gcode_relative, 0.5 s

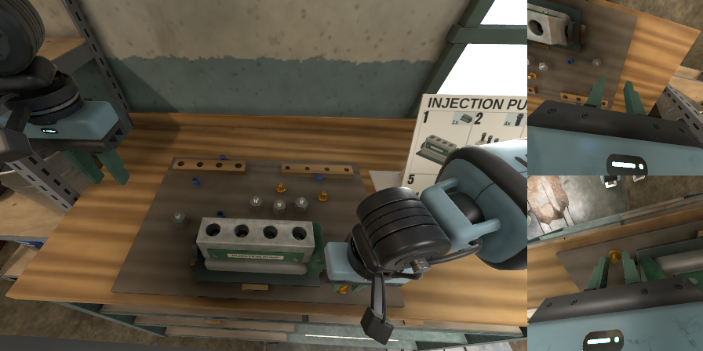R 321 -138 45, 0 0 -100, -1 100 0, 26. L 417 270 209, 0 0 -100, -1 100 0, 33. Base. Head 3 48. Camera 195 4 472, 67 4 -74, 6 -100 0

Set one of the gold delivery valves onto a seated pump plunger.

T1 G91 G1 X0.0 Y0.0 Z0.0 A0.0 B0.0 C0.0 S0.0
